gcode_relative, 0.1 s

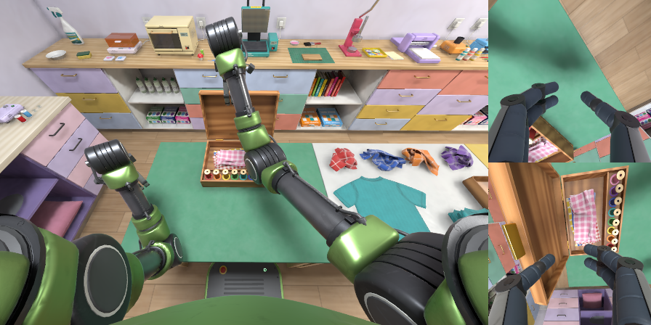R 689 50 1143, 5 -1 -100, -100 2 -5, 43, tips 0 -31 145, 12 29 146, -12 29 147. L 414 403 962, 0 0 -100, 67 74 0, 33, tips 0 26 145, 12 -25 146, -12 -24 146. Base. Head 0 55. Camera 106 2 1533, 57 0 -82, 0 -100 0

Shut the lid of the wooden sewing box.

T1 G91 G1 X16.4 Y-4.9 Z7.0 A-0.2 B0.3 C0.3 S43.3
T2 G91 G1 X0.0 Y0.0 Z0.0 A0.0 B0.0 C0.0 S33.5
